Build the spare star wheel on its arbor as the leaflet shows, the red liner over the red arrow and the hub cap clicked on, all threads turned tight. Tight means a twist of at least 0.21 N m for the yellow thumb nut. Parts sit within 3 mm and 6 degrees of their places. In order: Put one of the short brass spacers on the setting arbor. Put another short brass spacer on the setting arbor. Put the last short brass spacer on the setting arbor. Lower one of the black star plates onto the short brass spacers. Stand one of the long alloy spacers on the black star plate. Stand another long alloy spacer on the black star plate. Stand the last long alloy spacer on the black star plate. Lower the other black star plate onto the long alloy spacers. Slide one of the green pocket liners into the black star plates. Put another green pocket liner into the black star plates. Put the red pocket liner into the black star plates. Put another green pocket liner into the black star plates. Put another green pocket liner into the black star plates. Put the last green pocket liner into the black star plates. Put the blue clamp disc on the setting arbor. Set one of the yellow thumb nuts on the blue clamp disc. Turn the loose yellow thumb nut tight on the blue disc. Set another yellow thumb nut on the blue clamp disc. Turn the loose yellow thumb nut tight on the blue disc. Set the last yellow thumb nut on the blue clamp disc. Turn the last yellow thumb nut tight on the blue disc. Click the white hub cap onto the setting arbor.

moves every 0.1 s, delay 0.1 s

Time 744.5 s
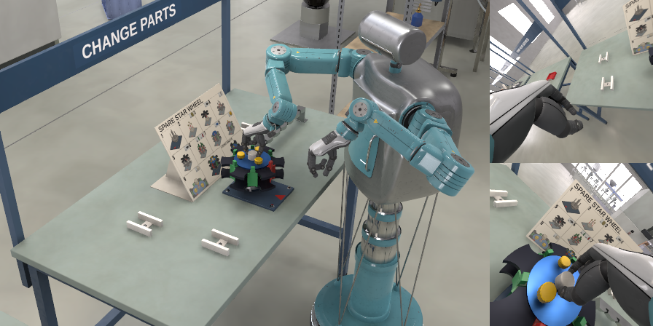C533 R511799732498600500414498551015t516525624i517566625m507545563e533735790 L558752629500600500597500525006t515468624i516438625m506456574e635726591

hold
R501518503
R501514503
R501509503
R501506502e500498499
R501503502
R501503502
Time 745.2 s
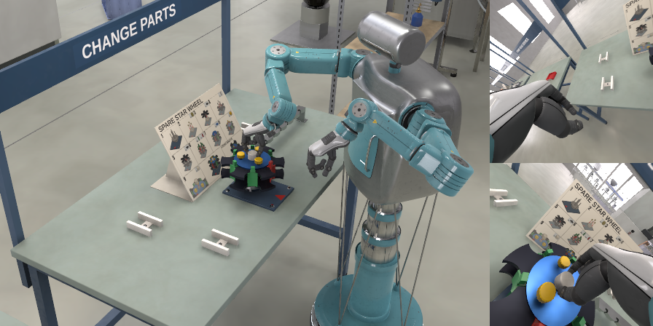C533 R511799732499600500414499551015t516525624i517566625m507545563e533734790 L557752629500600500597500526006t515468624i516438625m506456574e635726591

hold
hold
R501501502
R501499502
R501498502
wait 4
R501500500
hold
hold
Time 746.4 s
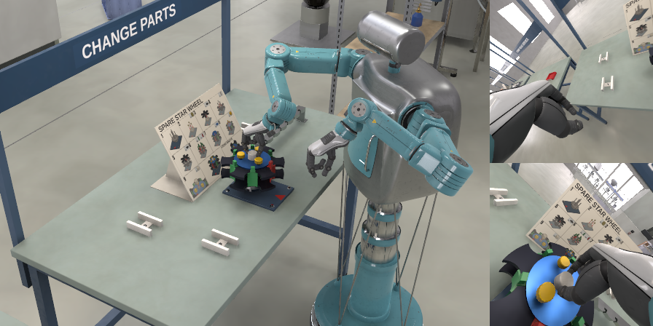C533 R511798732500600501414499551015t517525624i517566625m507545563e533734790 L557752629500600500597500525006t515468624i516438625m506456574e635726591

hold
R500500500
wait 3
Rt501520494i502480493
Rt500506499i500494499
Rt500499500i500501500
Rt500499500i500501500
Rt500498500i500501500
Rt500498500i500502500
Rt500494500i500506500m500499502
Rt499496500i499507500m500499506
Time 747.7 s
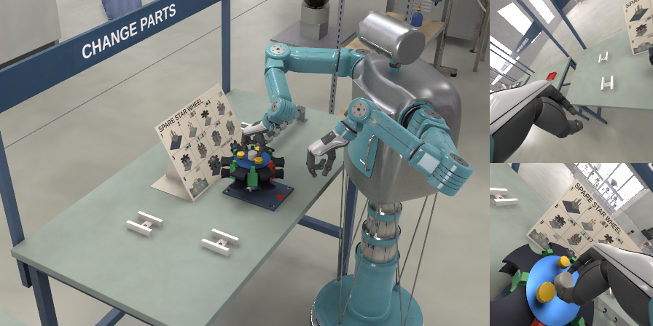C533 R511798732500600501414499551020t516522624i517569626m507545563e533734790 L557752629500600500597500526006t515468624i516438625m506456574e635726591

Ri499505499m500498507
Rm500499507
Ri499500500m500500505
Rm500501504
hold
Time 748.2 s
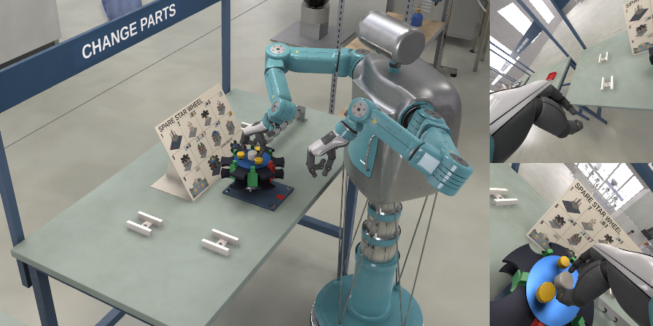C533 R511798732500600501414499551026t515518624i516575625m507543572e533734790 L557752629500600500597500526006t515468624i516438625m506456574e635726591

hold
R500497500
R500485501
R501473504t500497500i500504500e502481506
R503466514500499500500t500491500i500509500e505469515
